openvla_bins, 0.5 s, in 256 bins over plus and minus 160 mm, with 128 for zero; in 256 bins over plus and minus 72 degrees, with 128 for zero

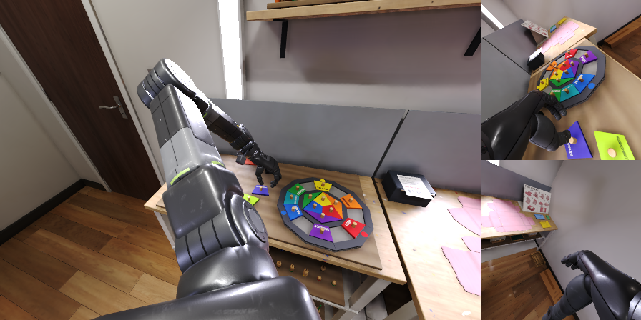R 366 253 -324, 5 81 59, 98 -15 12, 96, tips 15 -12 123, 21 106 124, 4 106 125, -13 107 122, -28 104 102. L 109 93 727, 5 82 58, -99 -5 16, 27, tips 14 -26 125, 24 -68 126, 6 -67 126, -10 -40 66, -22 -39 59. Base. Head 79 36. Camera 583, -5 -81 -59

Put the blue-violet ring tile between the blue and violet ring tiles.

128 128 128 128 128 128 255 128 128 128 128 128 128 128 128 128 128 128 128 128 128 128 114 132 141 129 128 128 71 128 128 128 128 128 128 128 128 128 128 128 128 128 128 128 128 128 128 128 128
